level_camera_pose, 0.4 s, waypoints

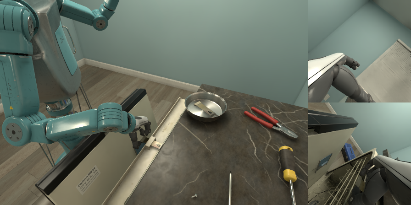R -61 545 460, 20 97 -10, 48 -1 88, 23, tips 16 20 107, 17 72 108, 6 45 64. L -14 39 1032, 28 -9 -95, -95 8 -29, 96, tips 15 12 123, 21 -106 124, 4 -106 125. Camera 546, -3 62 78, 100 4 0
R485636365520597490548499588023t500500500i500500500m500500500 L497510508528491405405508471096t500500500i500500500m500500500

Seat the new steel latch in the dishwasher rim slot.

R485636365520597490548499588026t500498499i500503499m500499509
